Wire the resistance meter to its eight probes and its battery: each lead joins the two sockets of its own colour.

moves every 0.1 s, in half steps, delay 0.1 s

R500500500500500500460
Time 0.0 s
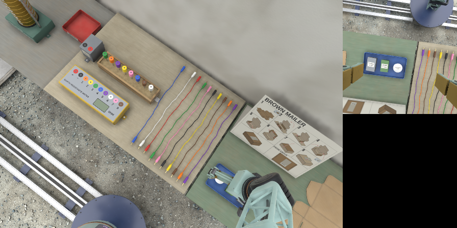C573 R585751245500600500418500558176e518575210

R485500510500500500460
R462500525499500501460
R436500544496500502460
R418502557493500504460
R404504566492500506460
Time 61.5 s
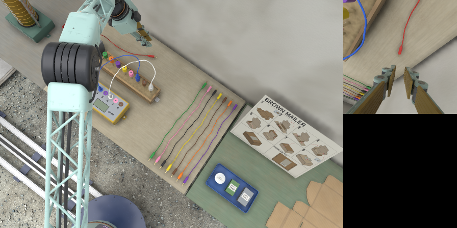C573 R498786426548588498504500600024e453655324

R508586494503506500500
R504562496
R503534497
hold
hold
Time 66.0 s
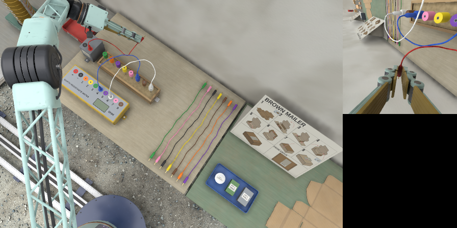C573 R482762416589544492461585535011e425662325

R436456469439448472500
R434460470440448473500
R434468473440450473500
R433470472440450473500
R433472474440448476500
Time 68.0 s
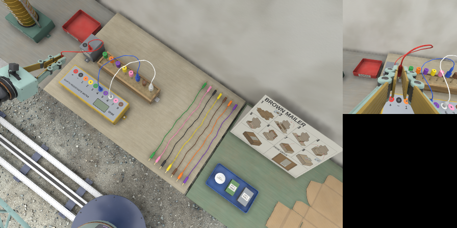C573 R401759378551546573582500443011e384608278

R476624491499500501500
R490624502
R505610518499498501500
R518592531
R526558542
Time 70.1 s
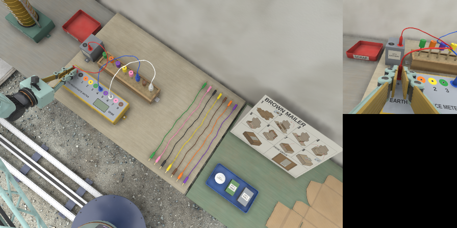C573 R402799385551545573582500442011e373646300

hold
R501504501
R501498501
R501496501
hold
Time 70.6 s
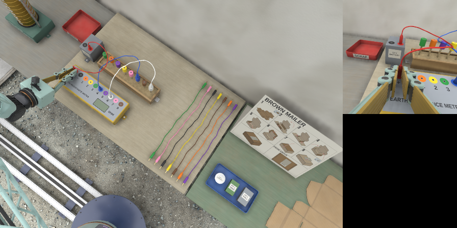C573 R402800385551547572582500442011e373646300

hold
R500498500501500499510
R500500500501500499507
hold
R499500499
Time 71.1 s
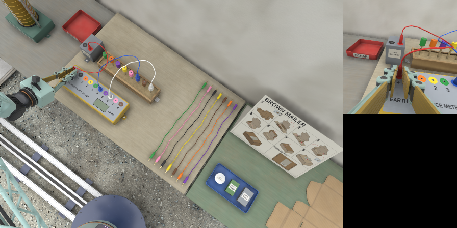C573 R402800385551547572582500442021e373645300

R493494490
R487486479
R475476462
R468468450500502500506
R468458436500510500500
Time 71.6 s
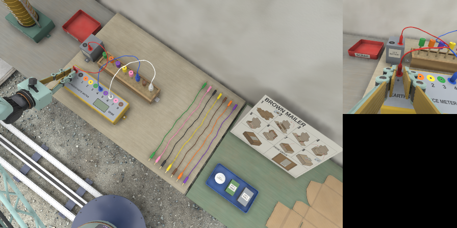C573 R400798381551547572582500443018e371643297

R480452425500522500500
R511448419501536501500
R542454416500550503500
R569466422500562503500
R582478426499572501500
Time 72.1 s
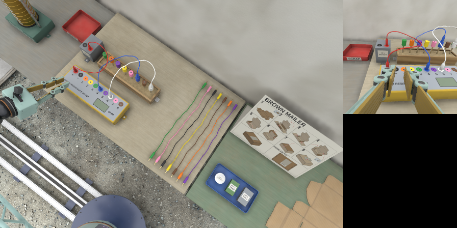C573 R399786362564547561568503427024e364632285

R591490432500578500500
R596496434501582501500
R598500439501586501500
R599502443500588503500
R598504447500588503500
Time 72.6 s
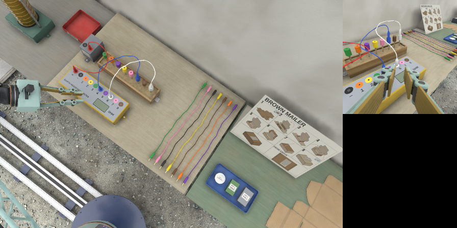C573 R421782344586549511510506401024e374633293

R597502449502586504500
R597502451502582504500
R594502451500578503500
R590504453500574503500
R587504456500572503500
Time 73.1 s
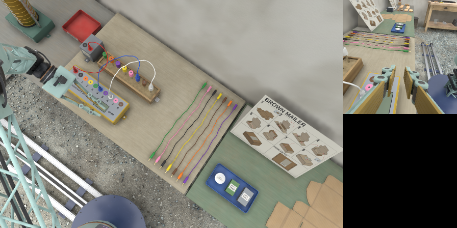C573 R445782331571553453442506419024e405638310

R584502456500568503500
R583502454500564503500
R583502454503562503500
R583500454503560503500
R581502453502558504500
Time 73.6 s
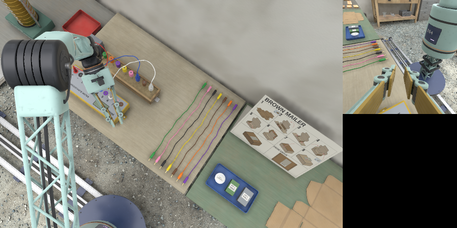C573 R467783319531555423406505466024e442639317

R580504452502554504500
R580506449500554503500
R578510447500552503500
R581516447501550501500
R580526446501548501500
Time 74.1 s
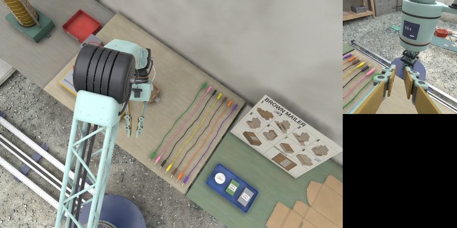C573 R487785306489557418401503515024e481638312

R579536440503546503500
R574552443503542503500
R563564449501536501500
R546576458500526500500
R529572470501512499500
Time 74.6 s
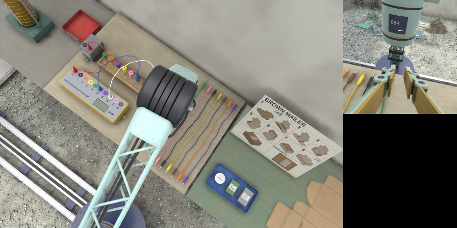C573 R506795292457557430415500553024e516643301

R514554483
R506528494
R501510499
hold
hold
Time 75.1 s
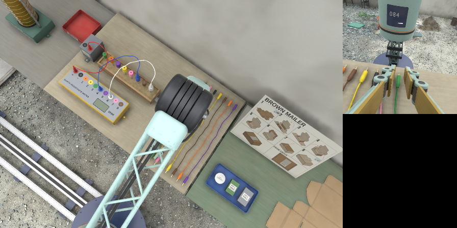C573 R510807287452557433418500558024e525652301

R499514501501498499500
R499528501501496499500
R499538501
R500534500
R501526499
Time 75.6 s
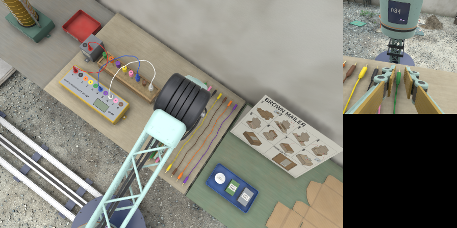C573 R510812287454558432417500556024e524655303

R500516500
R500506500
hold
hold
R500500500500500500476
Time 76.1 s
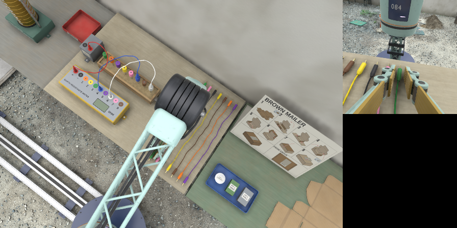C573 R510816287454558432417500556024e525658304

hold
hold
hold
hold
hold
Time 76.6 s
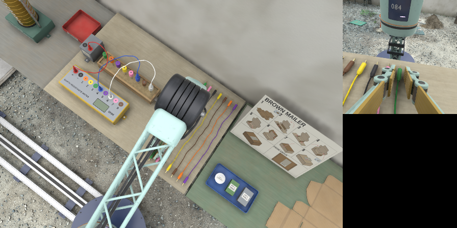C573 R510816287454558432417500556023e525659304

hold
hold
hold
hold
R502470504
R506438508501500499500
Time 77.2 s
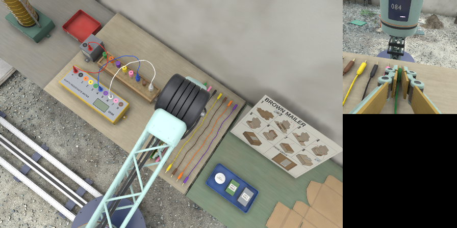C573 R510816287454558432417500556010e525659304

R509408520504500496500
R512398531508500494500
R517392552510500493500
R521394567513500493500
R523398580514500491500
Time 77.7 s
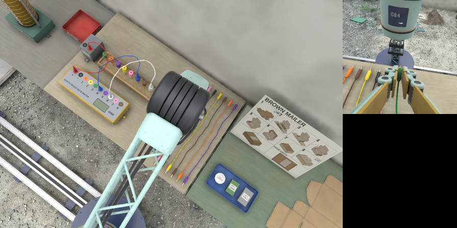C573 R513794294457564436417500556010e519638296

R524402584515500490500
R526406589518500487500
R524410590521500487500
R525416593522502485500
R526422600525502485500
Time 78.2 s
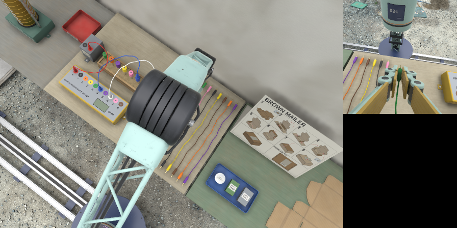C573 R519769315465578447417501556010e509618287

R528432604527500484500
R526440606527500484500
R525452610528500482500
R526462614529500481500
R522470616531502480500
